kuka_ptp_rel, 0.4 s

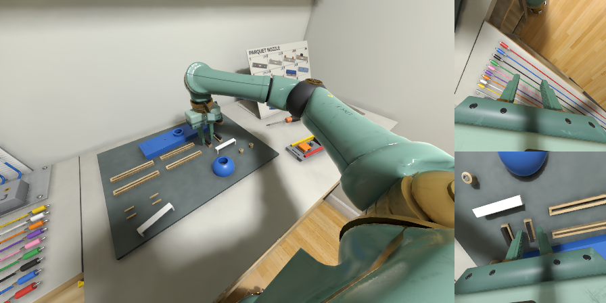R joints 104 40 -84 81 125 -115 80, 618 -254 42, 0 -1 -100, 0 100 -1, 26. L joints 147 71 -114 115 149 -120 107, 459 354 158, 0 0 -100, -39 92 0, 43. Torso joints 170. Base. Head -37 44. Camera 213 -49 404, 57 -43 -70, -60 -80 0

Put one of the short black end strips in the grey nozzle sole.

R: PTP_REL {A1 -0.56, A2 -0.09, A3 0.00, A4 -0.17, A5 -0.63, A6 0.57, A7 -0.38}
R: GRIP(0.0)
L: PTP_REL {A1 -0.05, A2 -0.03, A3 0.00, A4 -0.05, A5 -0.03, A6 0.03, A7 -0.05}
